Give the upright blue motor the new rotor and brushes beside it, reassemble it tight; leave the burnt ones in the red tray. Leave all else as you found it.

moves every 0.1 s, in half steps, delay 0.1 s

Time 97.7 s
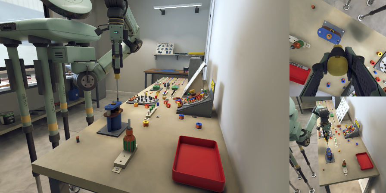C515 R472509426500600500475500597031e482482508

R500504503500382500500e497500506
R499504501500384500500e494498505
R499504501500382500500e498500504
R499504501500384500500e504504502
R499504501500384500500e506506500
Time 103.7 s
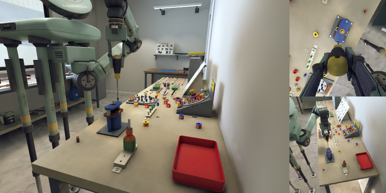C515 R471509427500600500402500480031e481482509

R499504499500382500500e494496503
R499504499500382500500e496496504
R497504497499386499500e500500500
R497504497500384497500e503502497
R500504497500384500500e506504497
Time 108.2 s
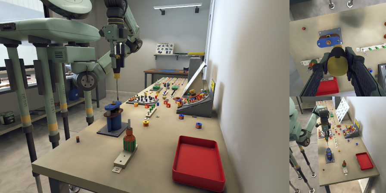C515 R472509425500600500538500593031e482482508

R501504501500382500500e495498507
R501504501500384500500e495498507
R500504503500382500500e500502503
R500504503500386500500e504508502
R499504501500384500500e497500506
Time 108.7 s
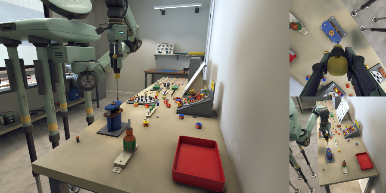C515 R472509426500600500437500577031e482482509

R499504501500382500500e494498505
R499504501500384500500e500502503
R497504500500384500500e504504502
R497504500500382500500e503504500
R497504500500382500500e503504500
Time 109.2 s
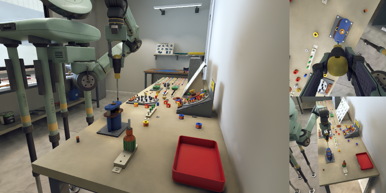C515 R471509427499600500402499481031e481482509

R499504499500382500500e499500501
R499504499500382500500e494494503
R497504497501384499500e496496501
R497504497500386497500e501500499
R500504497500384500500e506504497
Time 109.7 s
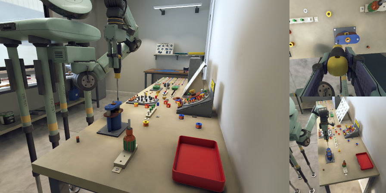C515 R471509426499600500471500404031e481481509

R502504496500390500500e506504497
R500504497500418500500e507506496
R500502500499458499500
R500496500499496499500
R500490500500528500500e523518484
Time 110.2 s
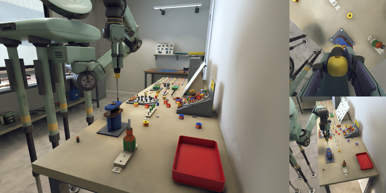C515 R470509426500600500549500413031e481482509

R501490501500566500500e541536474
R501496501500596500500e550546469
R501500501500606500500e535532476
R501500501501608499500e513512491
R501498504501608499500e500502500
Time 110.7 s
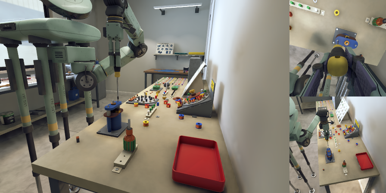C515 R471507426500600500484499401031e490490503

R503498503500612500500e498500504
R503500500500610500500e498500504
R503500500500610500500e499500501
R503500500500608500500e499498501
R503500500500608500500e499498501
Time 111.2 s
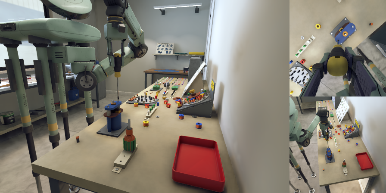C515 R471507426500600500407500464031e490490503

R501500499500612500500e500498500
R501500499500610500500e500500500
R503500497500608500500e500500497
R503500497500608500500e500500497
R500498497500612500500e500498497
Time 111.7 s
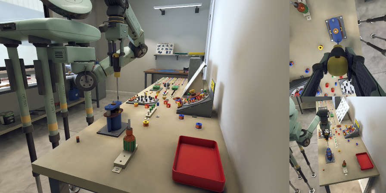C515 R472507426500600500421500562031e490490503

R500500497500612500500e500498497
R500500497500612500500e502498496
R497500497500608500500e502498496
R497500497500608500500e500500497
R499500499500610500500e500500497
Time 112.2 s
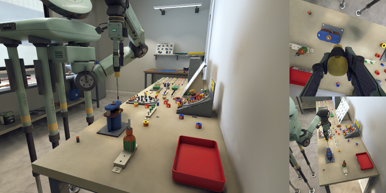C515 R472507425500600500515500599031e491490502

R499498499500610500500e500498497
R497500500500604500500e501500499
R497508500500574500500e506508497
R499514499500544500500e509514498
R500510500500520500500e506510497
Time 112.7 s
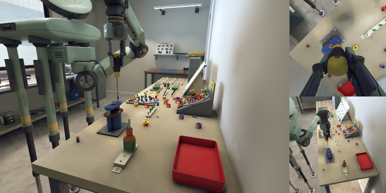C515 R471508425500600500588500547031e491491501

hold
hold
R503504500500454500500
R503504500500408500500e446448541
R501504501500394500500
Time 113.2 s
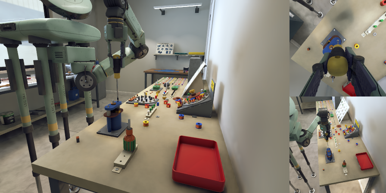C515 R471509425500600500586500551031e490490503

R501504501501394499500e462466524
R503504500500392500500e488490508
R503504500500392500500e497498503
R501504501500390500500e497500506
R501504501500396500500e495500507
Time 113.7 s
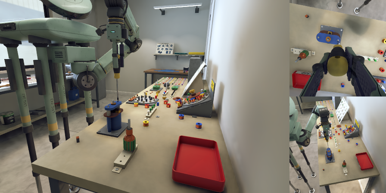C515 R472509425500600500505500600031e482482508

R501504501500424500500e501504504
R501504501500458500500e511512498
R500498500500494500500
R501490499500526500500
R501490499500560500500e532526479
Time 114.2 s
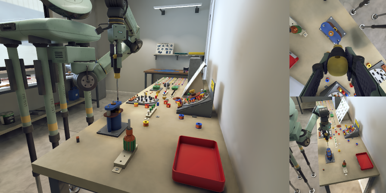C515 R472509426500600500453499588031e483483508

R500496497500584500500e542538472
R500500497500592500500e534530475
R497500497500598500500e516514485
R496500498500596500500e503502494
R499500499500594500500e500500497
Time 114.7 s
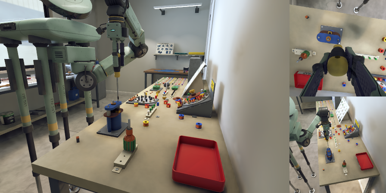C515 R472507425500600500527500596031e491490502

R499498499500598500500e501500499
R499500499500592500500e501500499
R497508500500566500500e504506499
R499514501500538500500e509514498
R500510500500518500500e507510499
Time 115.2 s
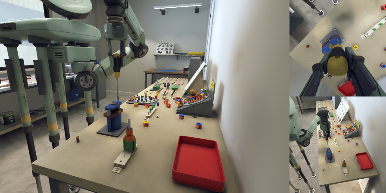C515 R471508425500600500589500546031e492491501

hold
hold
hold
R503504500500452500500
R503504500500406500500e443446544
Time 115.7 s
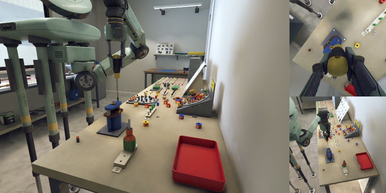C515 R471509425500600500590500543031e492492501

R504504502500390500500e443450538
R501504501501388499500e469474520
R503504500501388499500e490492509
R503504503500386500500e494496505
R503504503500388500500e494498508
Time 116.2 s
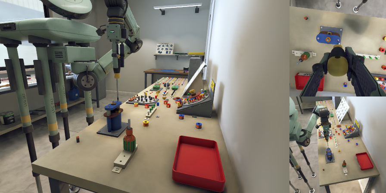C515 R472509425500600500511500599031e483483508

R500504503500386500500e493498507
R500504503500386500500e494498505
R500504503500384500500e503504503
R499504501500386500500e503504503
R499504501500386500500e497500503
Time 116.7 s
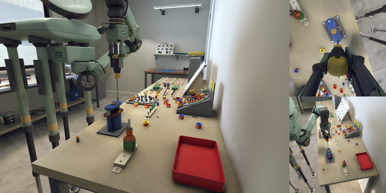C515 R472509426499600500419499559031e481482509

R497504500500386500500e494498505
R497504500499386499500e500502503
R497504500500388500500e503504500
R497504500500386500500e501502501
R499504499500384500500e497498503
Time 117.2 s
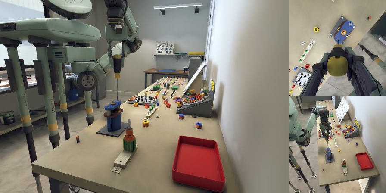C515 R471509427499600500409499459031e481482509

R497504497500386500500e503502497
R497504497501386499500e503502497
R499504496501390499500e500500500
R500504497500386500500e504502499
R500504497499384499500e503502500
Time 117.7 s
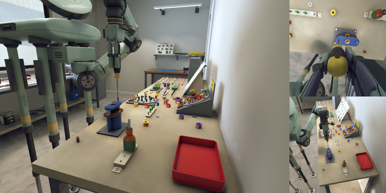C515 R470509426500600500490500401031e481482509

R500504497499386499500e499498501
R502504496500394500500e499498499
R503504497500432500500e501502499
R501504499
hold
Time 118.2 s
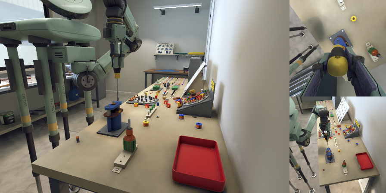C515 R470509425500600500565500424031e481482508

hold
R500496500500514500500
R500488500500532500500
R500482500500546500500
R501482501500556500500
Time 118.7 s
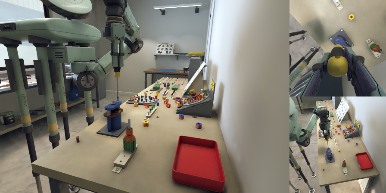C515 R470507425500600500552500415031e483483507

R503486500500574500500e533526473
R504490499500586500500e515510484
R503490497500594500500e499496496
R503492500500600500500e493492501
R504494499499600499500e494492503
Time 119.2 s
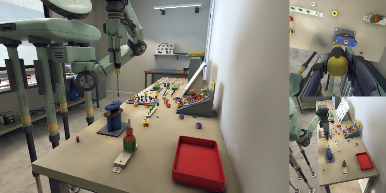C515 R471504425499600500478500403031e489487502

R507494499499602499500e494492503
R507494499500602500500e496494501
R507496499500600500500e497496500
R509496498500602500500e497496500
R513496496500598500500e496494501
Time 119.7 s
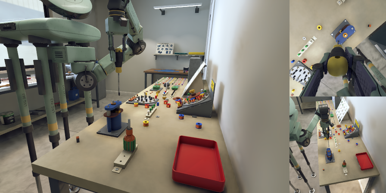C515 R473502425500600500407500462031e488485502

R520498495500594500500e497496500
R533504492499582499500e501502499
R559520487499552499500e513516494
R586536482500528500500e525530489
R599552478
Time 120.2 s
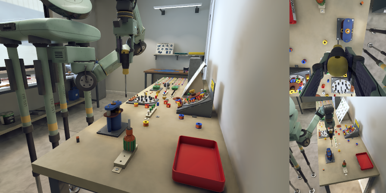C515 R484505422500600500405500530031e488486502

R599564478499502499500
R599572478494500500500
R593574478487500501500e515538513
R586580479473500506500e510552534
R580584481458498511500e516592550
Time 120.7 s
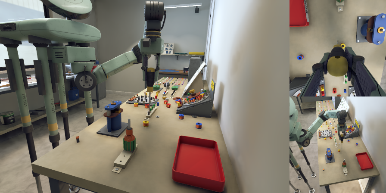C515 R510523416497600494406500533031e496498500

R564578485451498515500
R542566487454498515500
R517544492473500509500
R504532499491500502506
R500518500
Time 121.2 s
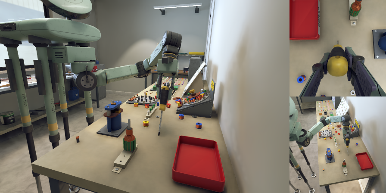C515 R522541413487591461406500533031e498523511

R500508500
hold
R501502504
R507514526509500498500
R515530549517500495500
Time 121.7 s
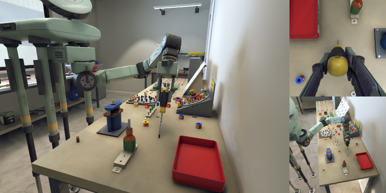C515 R522543414487592463406500533031e498524512

R518544556520500493500
R518552556523500493500
R516560550523500493500
R513566545523500493500
R512568535523500493500
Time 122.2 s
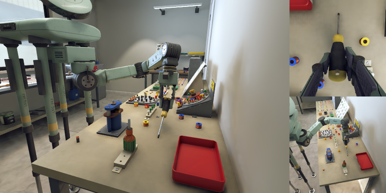C515 R527557428494598480406500533032e495524518

R511570527523500493500
R506556519519500494500
R502542509513500496500
R501534504510500496500
R500528503509500498500
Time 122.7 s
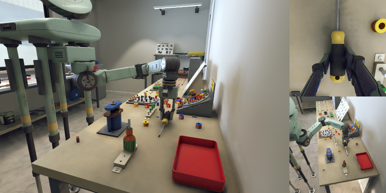C515 R529572434498600497406500533032e495526518

R500516500506500497500
R500506500
hold
hold
R500500500500500500515
